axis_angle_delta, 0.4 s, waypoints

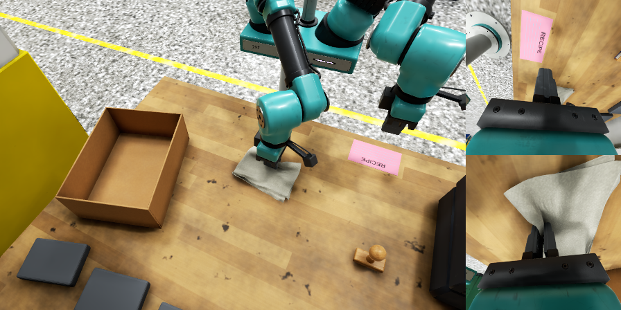R 734 101 17, -1 0 -100, 99 -10 -1, 7. L 641 343 153, 0 0 -100, 100 1 0, 0. Camera 1165 209 671, -51 -27 -82, -39 92 -5

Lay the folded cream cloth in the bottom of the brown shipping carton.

right position: 1.7 -0.9 6.6; rotation: 0.23 0.05 0.97 0.5; gripper: 0.4
left position: 0.0 0.0 0.0; gripper: 0.0
